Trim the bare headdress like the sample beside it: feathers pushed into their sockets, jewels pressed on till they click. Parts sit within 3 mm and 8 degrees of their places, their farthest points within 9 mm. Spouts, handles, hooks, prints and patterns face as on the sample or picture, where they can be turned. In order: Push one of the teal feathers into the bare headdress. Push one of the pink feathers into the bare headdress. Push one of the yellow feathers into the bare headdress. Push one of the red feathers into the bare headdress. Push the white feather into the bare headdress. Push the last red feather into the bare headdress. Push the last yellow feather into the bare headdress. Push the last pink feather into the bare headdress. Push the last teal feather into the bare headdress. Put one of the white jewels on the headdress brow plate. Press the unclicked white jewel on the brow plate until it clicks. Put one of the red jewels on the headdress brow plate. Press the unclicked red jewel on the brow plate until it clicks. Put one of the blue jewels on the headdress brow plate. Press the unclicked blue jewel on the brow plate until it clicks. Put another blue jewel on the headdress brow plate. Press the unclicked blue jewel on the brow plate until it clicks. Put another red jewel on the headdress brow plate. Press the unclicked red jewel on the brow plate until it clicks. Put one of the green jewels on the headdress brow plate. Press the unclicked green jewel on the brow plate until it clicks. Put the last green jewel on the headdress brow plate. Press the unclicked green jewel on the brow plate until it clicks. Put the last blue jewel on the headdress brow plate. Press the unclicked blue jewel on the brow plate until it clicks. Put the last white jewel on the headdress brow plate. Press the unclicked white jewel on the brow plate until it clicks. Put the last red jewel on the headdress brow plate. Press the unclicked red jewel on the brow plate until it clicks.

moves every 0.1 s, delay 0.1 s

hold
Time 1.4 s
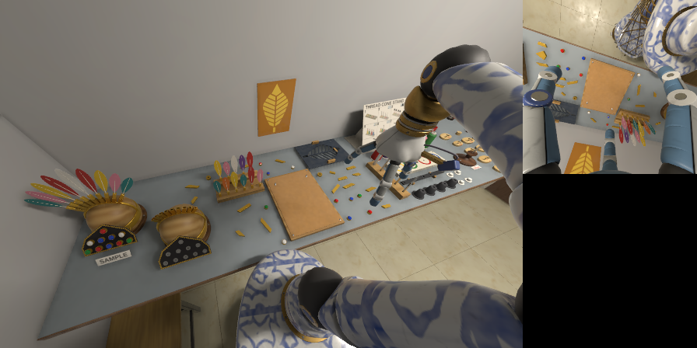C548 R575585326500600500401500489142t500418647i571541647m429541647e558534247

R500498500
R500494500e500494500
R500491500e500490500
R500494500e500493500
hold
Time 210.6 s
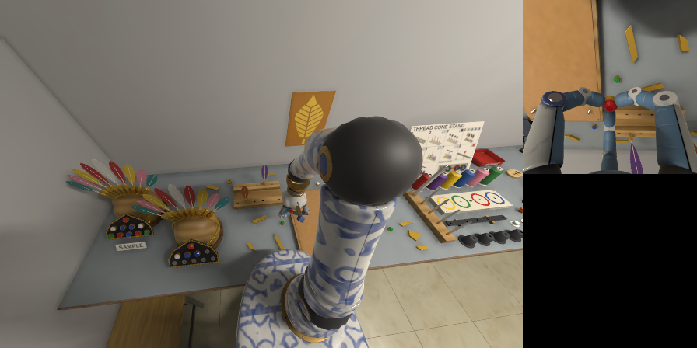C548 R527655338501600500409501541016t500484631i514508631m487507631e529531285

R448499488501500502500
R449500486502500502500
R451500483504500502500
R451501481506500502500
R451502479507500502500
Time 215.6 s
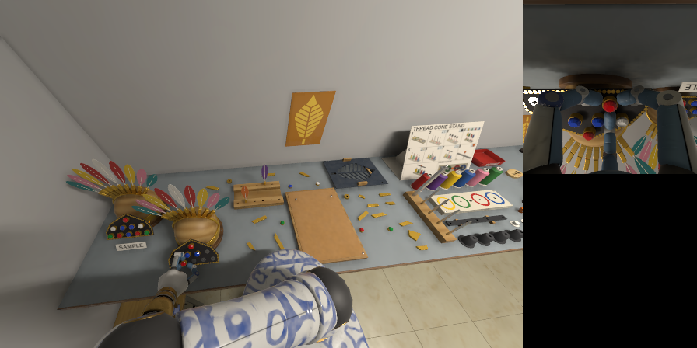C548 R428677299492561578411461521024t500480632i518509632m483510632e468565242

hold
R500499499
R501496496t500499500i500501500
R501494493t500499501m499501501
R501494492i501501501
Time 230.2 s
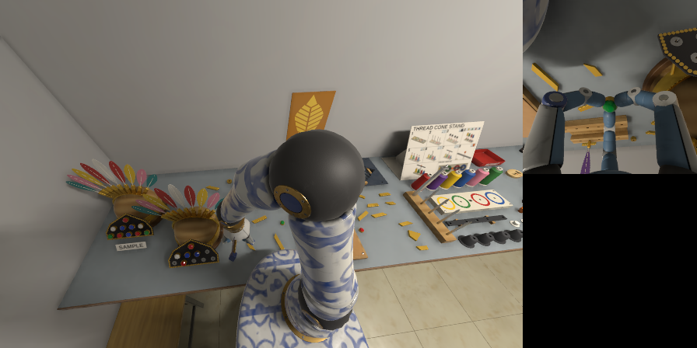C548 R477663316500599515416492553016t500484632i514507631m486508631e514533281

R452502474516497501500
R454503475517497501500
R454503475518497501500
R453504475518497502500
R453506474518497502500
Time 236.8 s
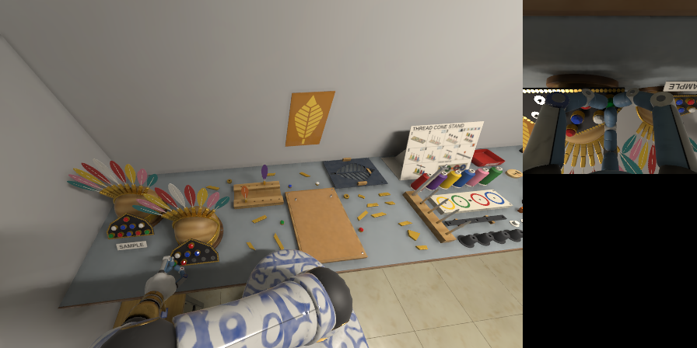C548 R419677297491561579411460521009t500488630i512507632m491507627e465569242

R499503506
R500499502m501498503
R500499501
hold
Rt500503499
Rm501499500
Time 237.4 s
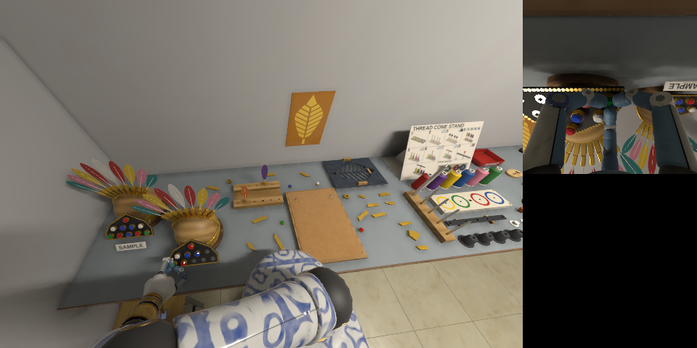C548 R419676295491561578411461521008t500487631i512506633m492506629e467568241

R500500503t500502499i497498498
R501498500t500501500i499499499
R502494496499501500500t500499500i501500500m499500500
R507488493497502500500t500497500i501501500m498501500
R513483494495503501500t500493501i506504501m493504502
R521481502491505502500t500490501i509506500m489506502
R527481510487507502500m490505502
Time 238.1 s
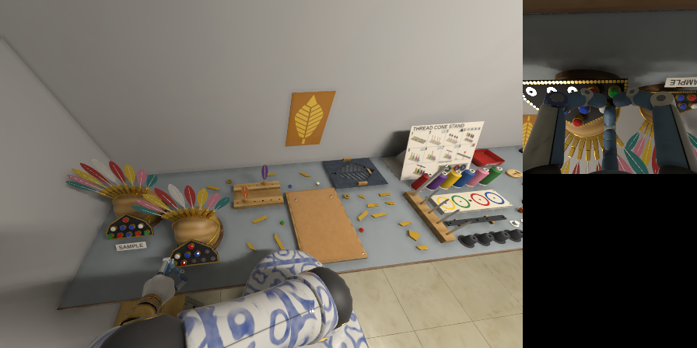C548 R422671293493565576411461525012t500485632i513507633m490506630e471562242

R531481515485508502500m493504502
R532481518485508502500t500498500
R533481519485509502500
R533481519484509502500
R533481519484509502500
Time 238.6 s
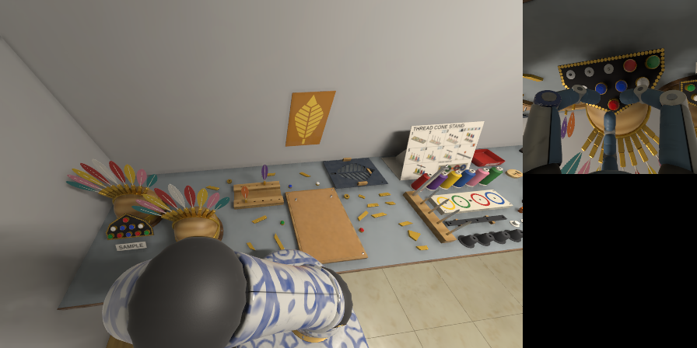C548 R439661300499583556419467547031t500476632i521512632m480512632e487543258

R533481519485509501500
R534482519485508501500
R534485519485508501500
R536493521487507501500
R538502521490505501500
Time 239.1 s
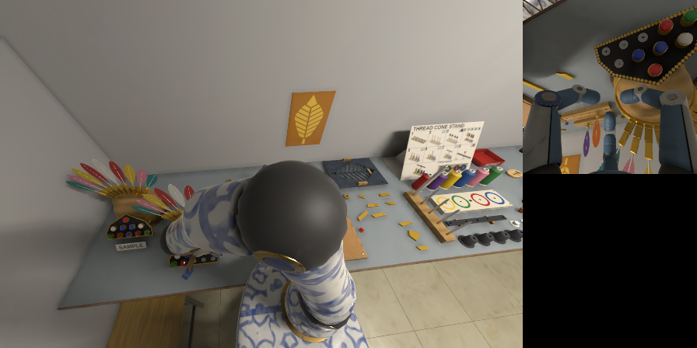C548 R457652309502596530429481568032t500476632i521512632m479512633e509533271

R540510521493504501500
R543516523495503500500
R544519523495503500500
R544520523495503500500
R543519523496502500500
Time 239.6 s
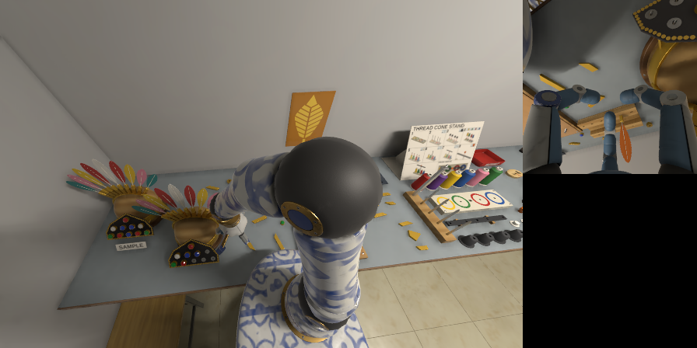C548 R480658321501599515435489575032t500476632i521512632m479512633e516532277

R544520523496502500500
R544520522496502500500
R544519522496502500500
R544519523496502500500
R543519522496503500500
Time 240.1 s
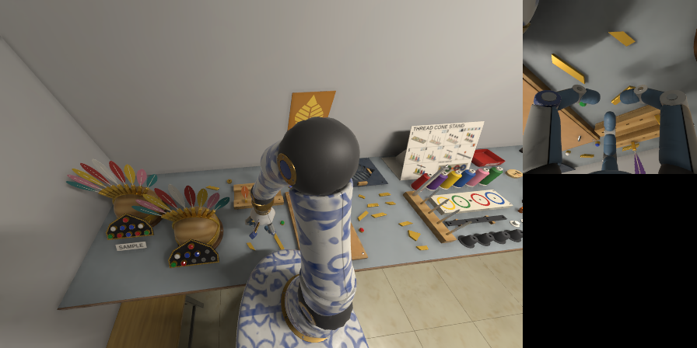C548 R504669333501600506438495578032t500476632i521512632m479512633e518535293

R537519520497502500500
R530519515497501500500
R519515509
R510510505500501500500
R503504501
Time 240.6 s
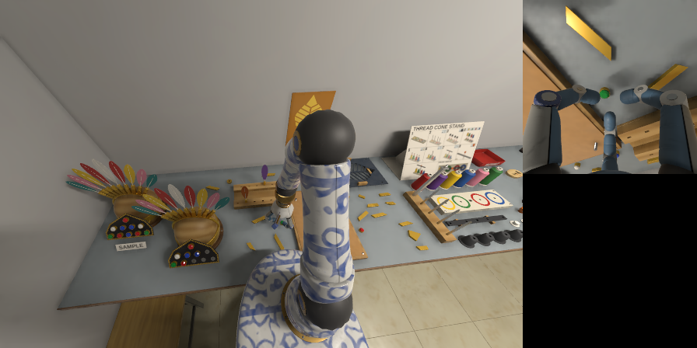C548 R522680342500600500441500581032t500476632i521512632m479512633e526542309

R501501500
R500500500
hold
R500500500
R502505500
R503510501
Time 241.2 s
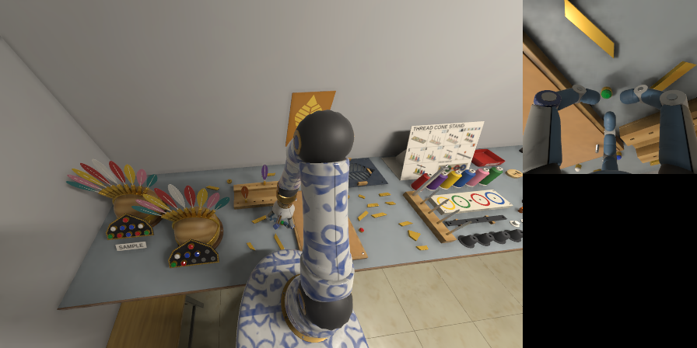C548 R523681343500600500441500581032t500476632i521512632m479512633e526543311

R504515502
R504518501
R502517501
R501513500
R500507500
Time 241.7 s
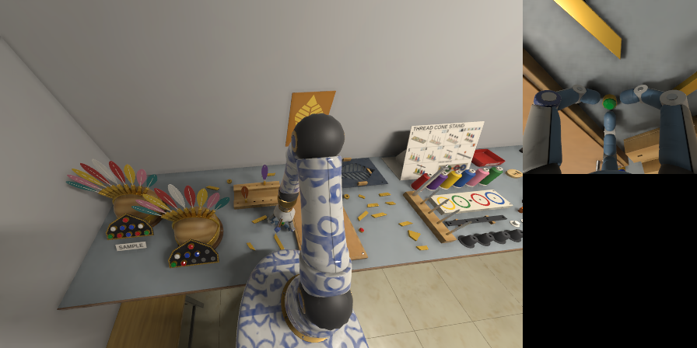C548 R525690343500600500441500581032t500476632i521512632m479512633e527549318

R500504500
Ri500500501
Rt500499501
hold
Rt500500502i500500502
R500503499t500502501i499499501m501499501
R500502499t500504501i497498501m503498501
R500501498i496498501m504498501
Rt500503501m504498501
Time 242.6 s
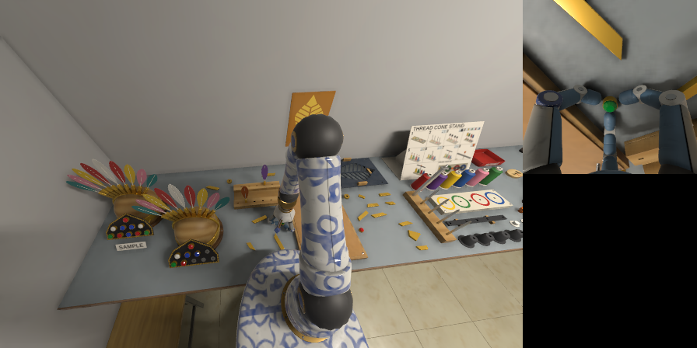C548 R525690343500600500441500581027t500479632i519511632m481511632e527549319

Rt500503500i496498500m504498500
Rt500503500i496498500m504497500
Rt500503500i496498500m504497500
Rt500503501i501500501m500500501
Rt500500499i498498498m502499498
R500501500t500502498i494496496m506497496
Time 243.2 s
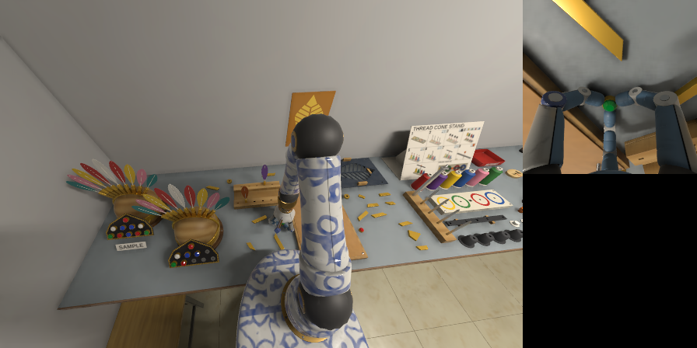C548 R525690343500600500441500581018t500483632i515509632m486508633e527549319

R500499500t500504496i491495494m509495494
R500496500t500505497i492496495m508495495
R498489499m507496496
R496482498i493496496
R490474494
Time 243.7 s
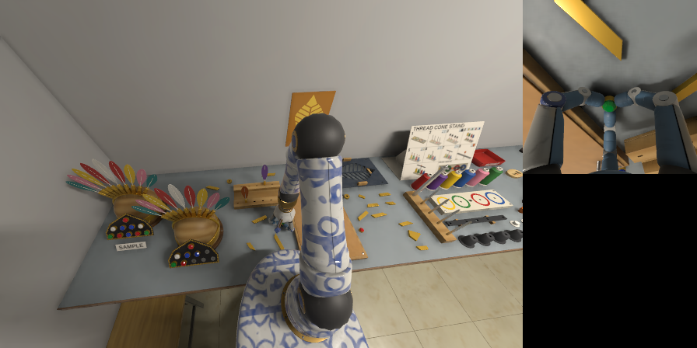C548 R524688343500600500441500581016t500483631i514508631m487508631e527548317

R482467490
R474465487
R469466484
R466469480
R465472477
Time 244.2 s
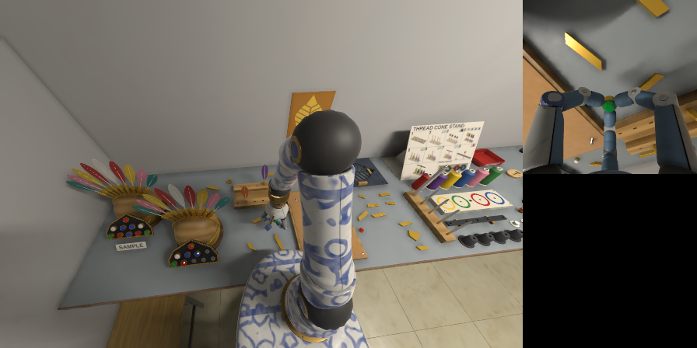C548 R513671337500600501441499581016t500483631i514508631m487508631e523537298

R465477476501499500500
R464481477503498500500
R464483481507496499500
R466486485510494499500
R467488487512493498500
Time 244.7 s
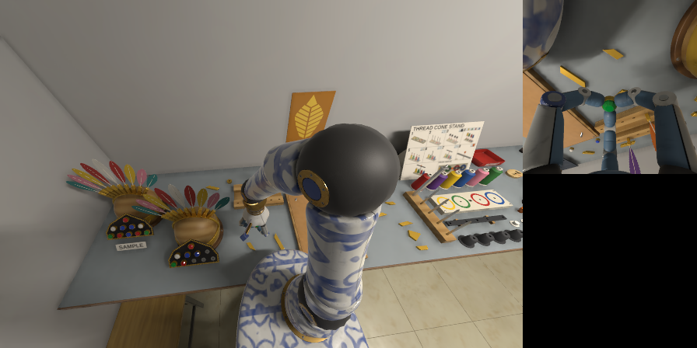C548 R494658325502600507439495579016t500483631i514508631m487508631e522531280

R469490489514492498500
R470493489515492498500
R471495486515492498500
R473498484515492499500m506495496
R474500483515492499500
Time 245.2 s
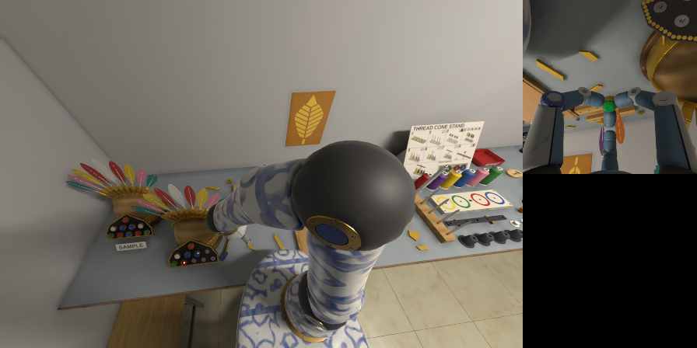C548 R477653319503594534427479565016t500483631i514508631m487508631e519530273

R475502481515492498500
R476505478515493498500
R478509475515492499500e465511487
R480513473515492499500
R483519470515492498500
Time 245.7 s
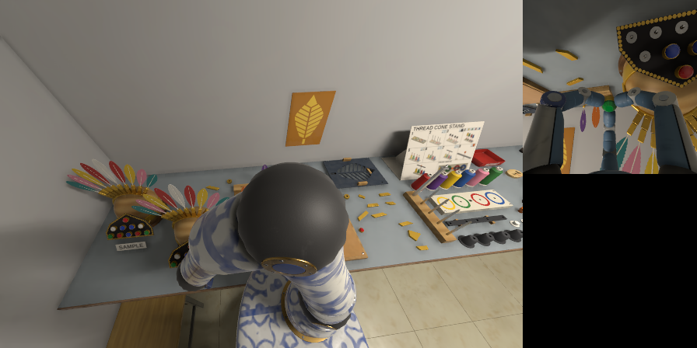C548 R464655308499580559417466544016t500483631i514508631m487507631e505534268

R485526469514493498500
R489530474511494499500
R493529480509495499500
R496522489506496499500
R498513497503498499500
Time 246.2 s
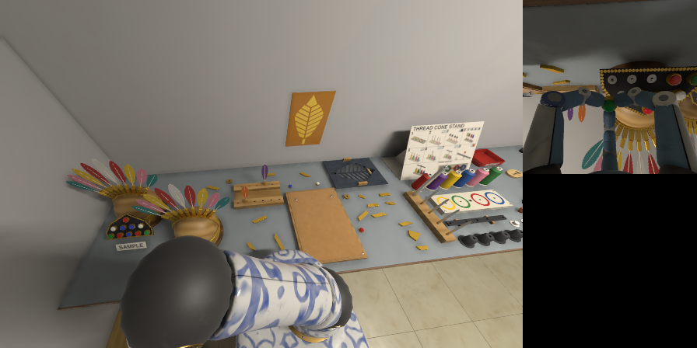C548 R456668294493563577411461524016t500483631i514508631m487507631e479550256

R499505500
hold
hold
hold
R500502505
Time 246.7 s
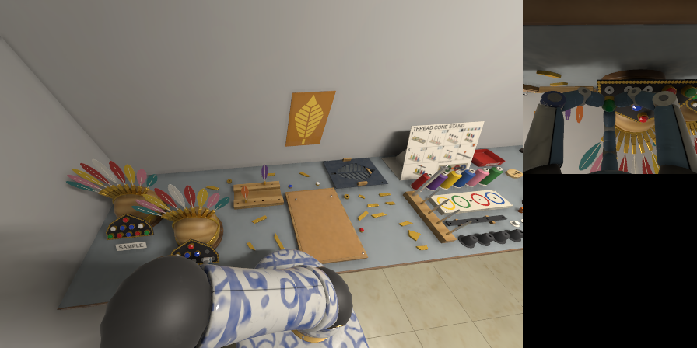C548 R455672293492561579411461522016t500483631i514508631m487507631e475554254

R500505510
R499508514
R499509516
R499508513
R499506509
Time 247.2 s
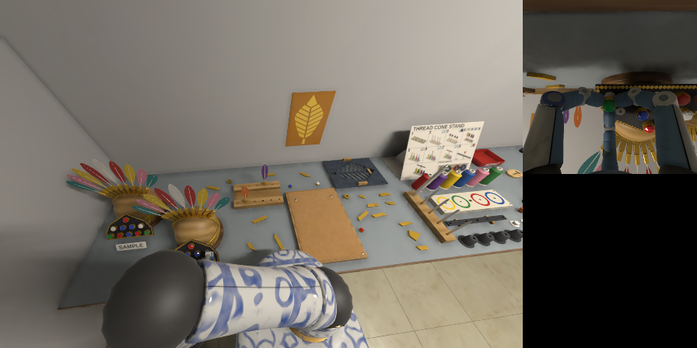C548 R455675300492561579410461522016t500483631i514508631m487507631e472556257

R499504505
hold
R500500501
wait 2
Rt500504498i495497497m505497497
Rt500501499i498499499m502499499
Rt500499500i501500500m499500500
R501500500t500499500i501501500m499501500
R501501499t500498500i501501500m498501500
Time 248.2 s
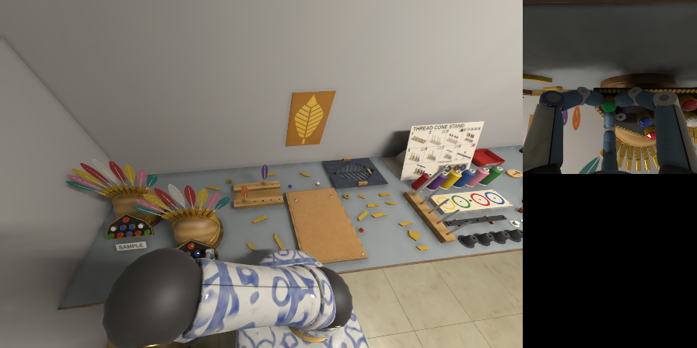C548 R454677302492562578411461522018t500482631i515508632m486508632e471558258

R501501499t500497500i502501500m498501500
Rt500498500
R500500499
R500498497m499500500
R501495494i501501500m499501500
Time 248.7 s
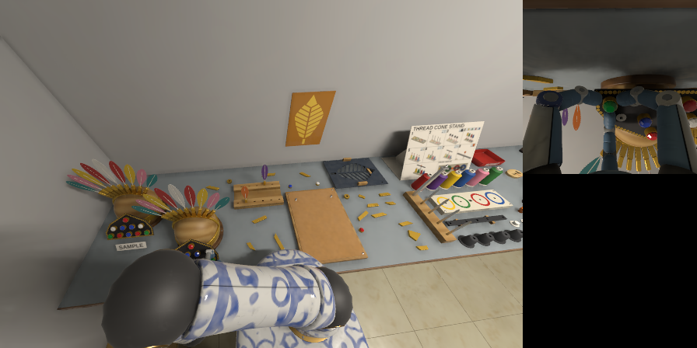C548 R455677301492562578411461522023t500479631i517509632m483509632e471558257

R502494492m499501500
R501494493
R500496496t500500501i501501501
Rm499501501
R500500500
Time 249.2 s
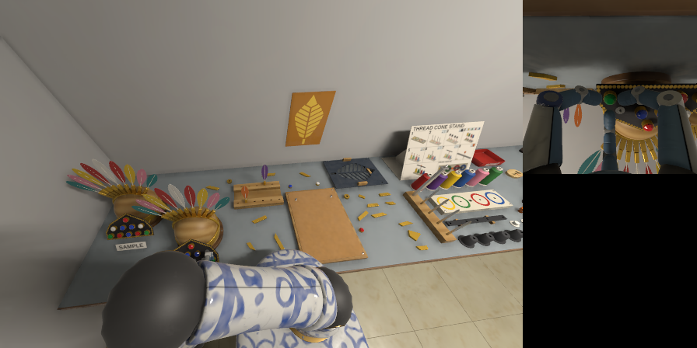C548 R455675298492562578411461522025t500479632i518511632m482510632e473556256

hold
Rt500503500i498499500m502499500
Rt500505500i496497500m505498500
hold
Rt500504500i496497500m504497500
Rt500503500i496498500m504497500
Rt500499500i499500499m501499499
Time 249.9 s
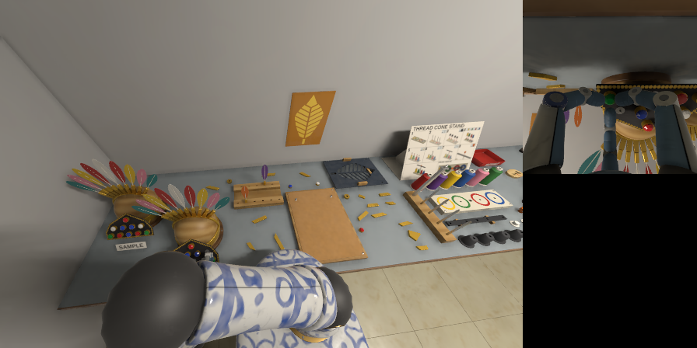C548 R455675298492562578411461522016t500484632i514508633m486508633e473556256

Rt500506496i490495493m510494493
Rt500502500i498499500m501499500
Rt500505497i494496496m507496496
Rt500511493i487492489m514492489
Rt500499502i503501503m497502503
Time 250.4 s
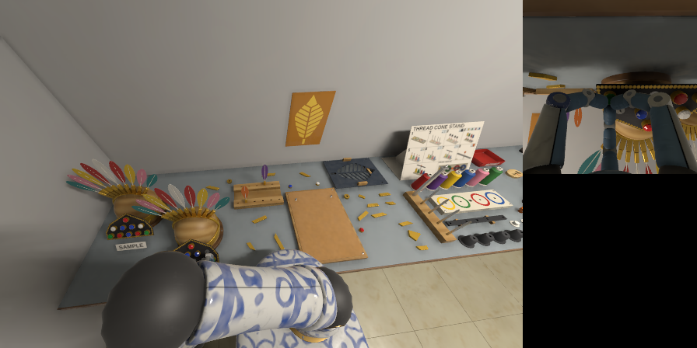C548 R455675298492562578411461522004t500489631i508505630m492504630e473556256

R500501501m495504504
Ri504503504
R500502503
R500503505
R500505507
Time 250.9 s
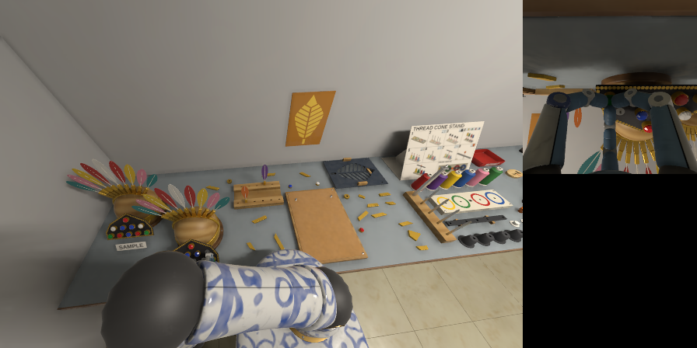C548 R455675299492561578411461522008t500488633i510506632m490506632e472556256

R499508510
R499509513i501501501m498501503
R499510514t500500501i500500501m498501503
R499510514t500502500i497498499m502499501
R499508512i497497500
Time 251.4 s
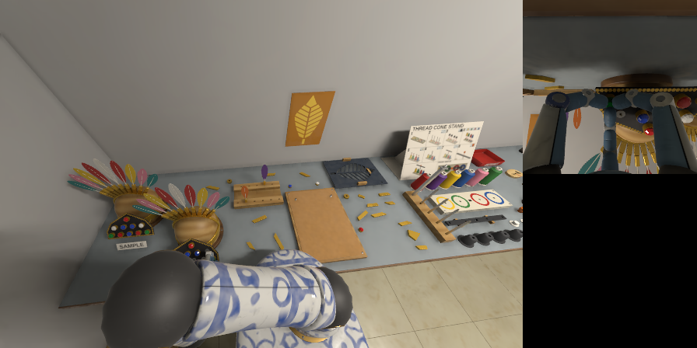C548 R454677301492561579411461521008t500488630i510507630m490506628e470558258

R499504507
R500500502
R500500502
R500501503500500500500
hold
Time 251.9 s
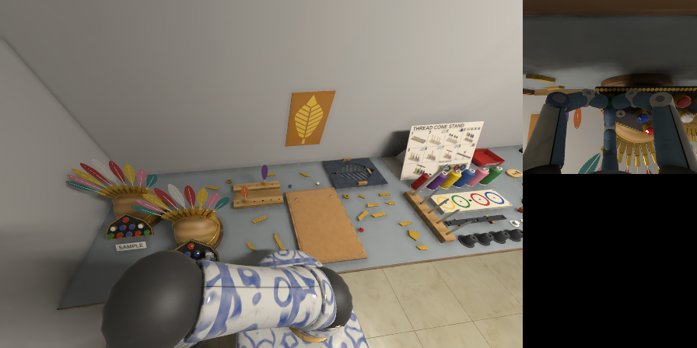C548 R455676299492562578411461522007t500488631i510506631m491505629e472557257

hold
R501498500t500501499i498499499
R501493496t500500499i499500500m501500500
R502482493t500498500i502501500m499501499
R503469494t500492501i508504501m492504501
R503459501499500500500t500489502i511506502m488506503
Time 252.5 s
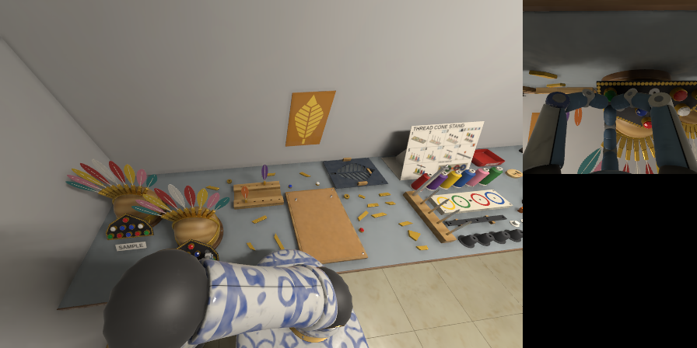C548 R455672297492561578411461521006t500488631i509506631m492505629e475553256

R504452510
R504449515499501500500t500495501m494504502
R504448517m497502501
R503447517499500500500t500499500i501501500
R503448517499500499500
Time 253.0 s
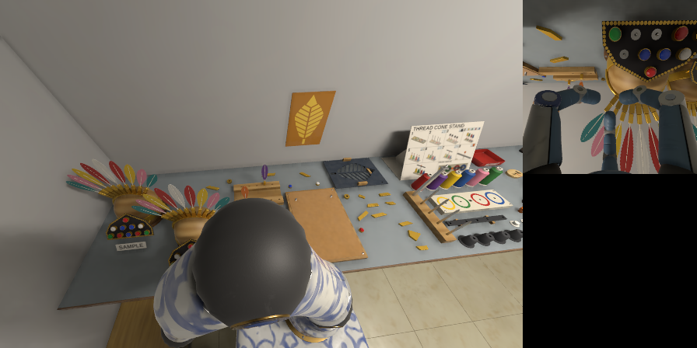C548 R457646302492563577411461522030t500477633i520512633m480511632e502535262

R506451519499501499500
R509456522498501500500
R517469527496500499500
R526482533493500499500
R532491538491500499500
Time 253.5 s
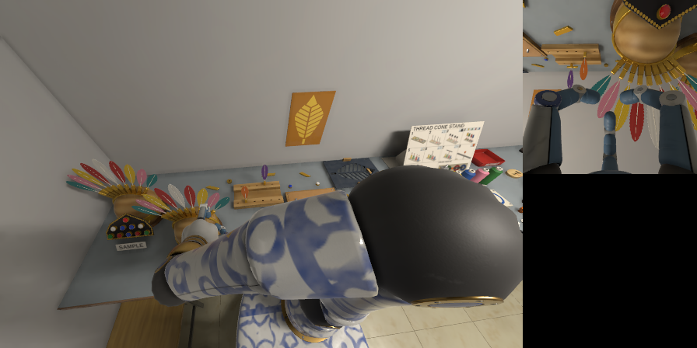C548 R462622314492568573410463525031t500476633i520512633m480512633e530528264

R537497540489500499500e533502501
R538500541489500498500e526503502
R537500541489500498500
R538500542489500498500
R538500541489500498500
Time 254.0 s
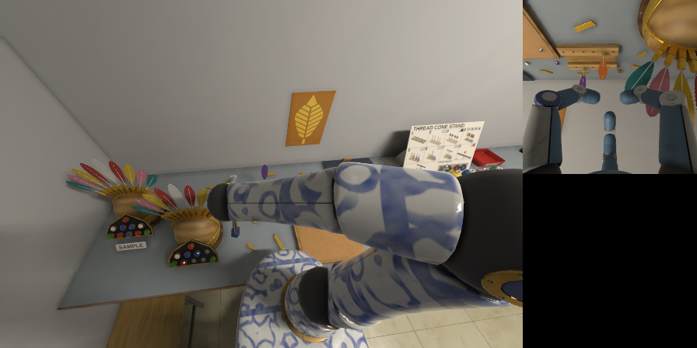C548 R481620335494582557410471532031t500476633i520512633m480512633e547529264

R537500541489500498500
R537500541489500498500
R538501542489500498500
R539501541489500497500
R538500541489500497500
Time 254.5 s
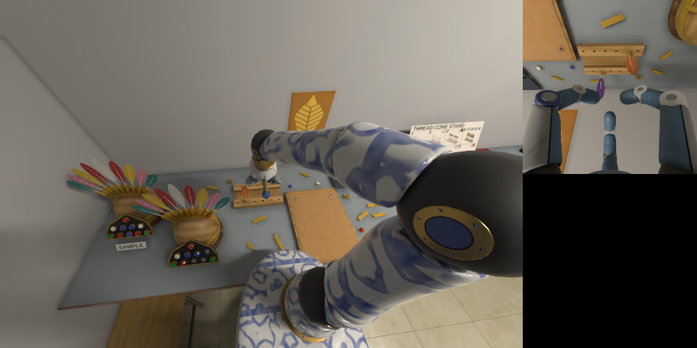C548 R502621357495593537409481537031t500476633i520512633m480512633e541529269

R537498542490500498500
R536499542490500498500
R537501542489500499500
R535505540490499499500
R533509536491500499500
